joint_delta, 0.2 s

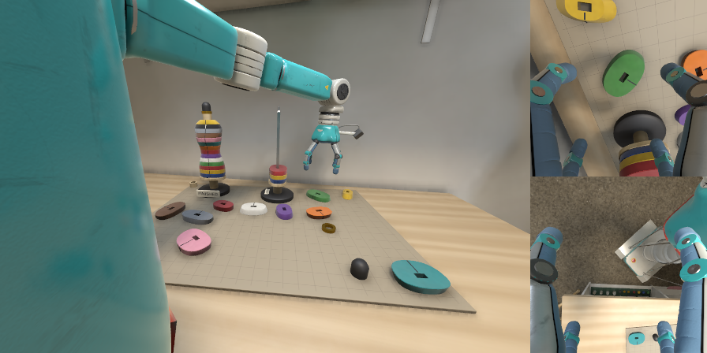R joints 138 63 -99 99 -35 112 148, 312 -222 439, -28 -20 -94, -9 98 -19, 126, tips 0 -73 123, 72 0 123, 0 72 123, -72 0 123. L joints 83 52 -86 45 -79 84 -91, 596 434 116, -4 4 -100, -15 -99 -3, 104, tips 0 59 123, 59 0 123, 0 -59 123, -59 0 123. Torso joints 445. Base. Head 56 18. Camera 130 77 262, 54 78 -31, 82 -57 0

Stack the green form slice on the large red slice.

L468493510543488447367499t500500500i500500500m500501501r500500500 B500500500 E499500
